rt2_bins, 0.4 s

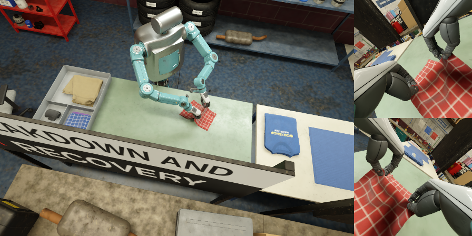R 598 -56 97, 2 10 -99, 86 50 7, 0, tips 17 46 122, 21 58 126, 3 52 123. L 557 62 98, 8 -7 -99, -99 -15 -7, 0, tips 15 -44 121, 16 -59 124, 4 -58 123. Base. Camera 1116 -705 1585, -35 30 -89, 58 81 5

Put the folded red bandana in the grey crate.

0 128 128 154 127 129 128 254 128 128 128 128 128 128 128 128 128 128 128 154 128 129 128 255 128 128 128 128 128 128 128 128 128 128 128 128
